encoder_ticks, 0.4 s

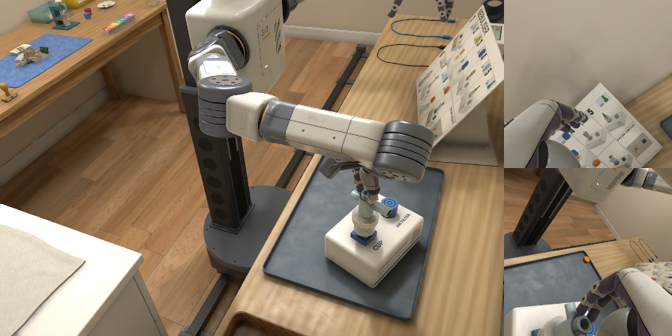R joints 115 56 -120 52 143 -112 -120, 513 -456 211, 2 9 -100, -49 87 7, 19, tips 15 28 124, 24 61 126, 6 62 125, -10 43 56, -22 42 51. L joints 121 19 -82 95 85 -97 76, 513 -3 371, 0 0 -100, -100 0 0, 96, tips 15 12 123, 21 -106 124, 4 -106 125, -13 -107 122, -28 -104 102. Torso joints 607. Camera 616 -1060 796, -38 66 -65, 90 41 -10
3357,2687,683,2643,3671,773,682,19,15,28,124,24,61,126,6,62,125,-10,43,56,-22,42,51,3424,2261,1116,3128,3013,949,2908,96,15,12,123,21,-106,124,4,-106,125,-13,-107,122,-28,-104,102,607

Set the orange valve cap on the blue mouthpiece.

3401,2694,711,2710,3667,752,723,54,15,12,124,24,82,126,6,82,125,-10,40,62,-21,38,56,3424,2262,1116,3130,3013,949,2909,96,15,12,123,21,-106,124,4,-106,125,-13,-107,122,-28,-104,102,607
